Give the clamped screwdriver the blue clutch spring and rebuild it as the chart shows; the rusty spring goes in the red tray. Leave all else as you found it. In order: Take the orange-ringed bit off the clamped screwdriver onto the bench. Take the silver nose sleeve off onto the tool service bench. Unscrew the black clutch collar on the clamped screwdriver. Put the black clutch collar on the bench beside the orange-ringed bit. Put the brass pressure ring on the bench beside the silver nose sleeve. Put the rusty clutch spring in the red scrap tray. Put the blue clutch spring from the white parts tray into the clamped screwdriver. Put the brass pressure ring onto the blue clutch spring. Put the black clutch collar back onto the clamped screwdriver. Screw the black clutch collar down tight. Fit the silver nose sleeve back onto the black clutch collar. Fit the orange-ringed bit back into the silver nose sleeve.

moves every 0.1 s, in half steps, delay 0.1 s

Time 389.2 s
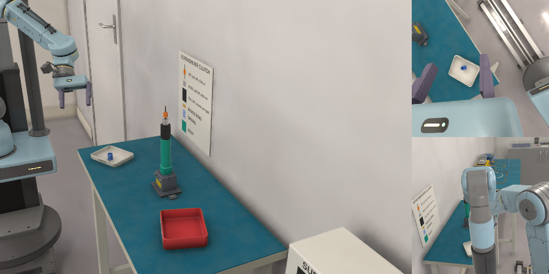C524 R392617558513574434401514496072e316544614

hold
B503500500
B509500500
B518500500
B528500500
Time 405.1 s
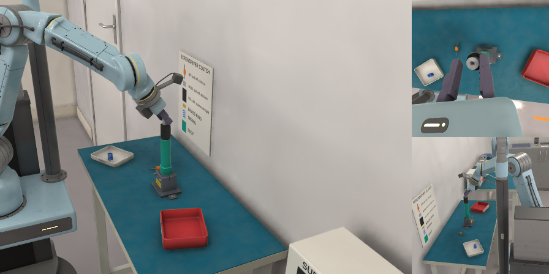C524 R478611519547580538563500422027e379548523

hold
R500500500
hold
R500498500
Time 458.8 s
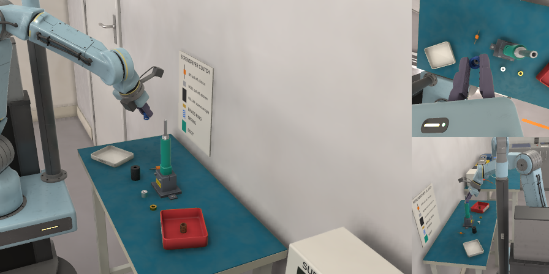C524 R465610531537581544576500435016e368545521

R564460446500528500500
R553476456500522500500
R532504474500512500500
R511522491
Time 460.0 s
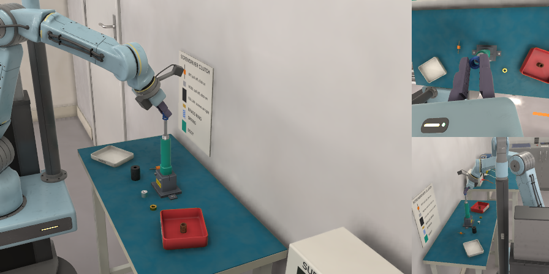C524 R478607520545582536562500422016e377548519

R500514500
R500520500
R500528500
R500532500
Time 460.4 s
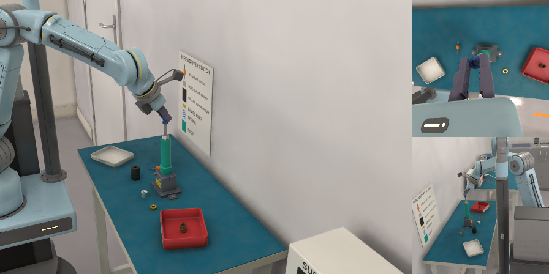C524 R478610520545582536562500422016e378548519

R500536500
R500532500
R500524500
R500516500
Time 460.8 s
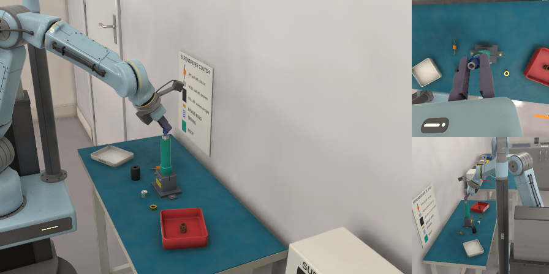C524 R478617520545582536562500422016e380548519

R498512500
hold
hold
hold
R502502500500500500514
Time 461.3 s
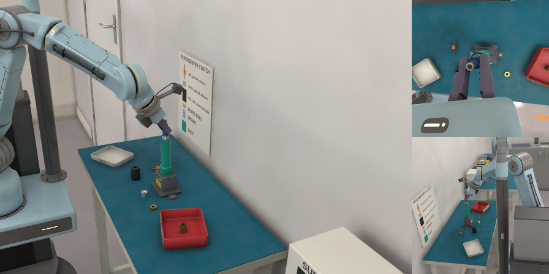C524 R478619520546581536562500422016e380549519

hold
R502500498
R500498496
R493496489
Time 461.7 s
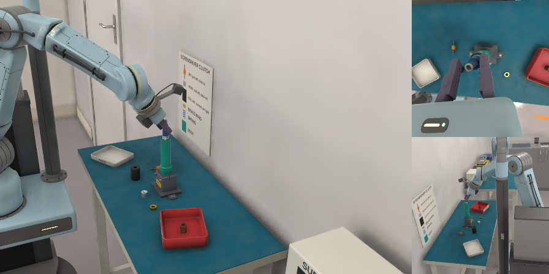C524 R478619520546581536562500422030e380549518

R483496481
R468504466
R463522451502502500500
R470546442502504498500
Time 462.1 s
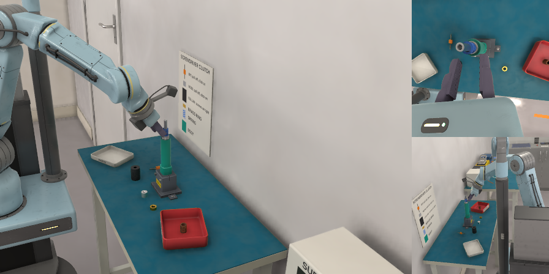C524 R472620512546581536562500421030e377548517

R482570441502506496500e519508483
R488580441502512496500
R490580443502514498500
R488580441500518498500
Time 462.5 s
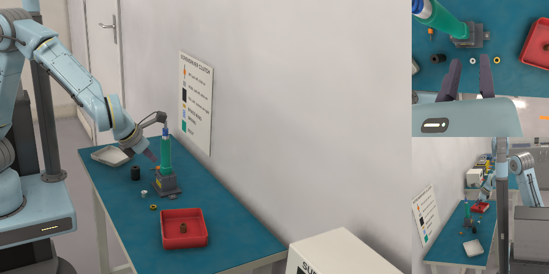C524 R469635501550579535557500418030e380549513

R490580445500520498500
R491578457500516500500
R494572472500512500500
R497552488
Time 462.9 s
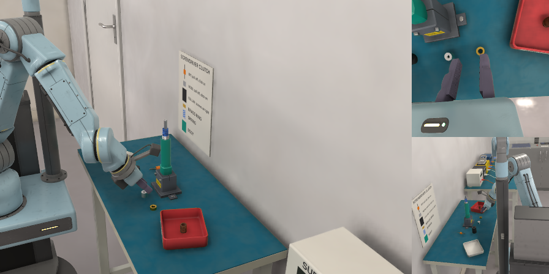C524 R467652491554579529546500411030e388554506

R498534494
R500518498
hold
hold
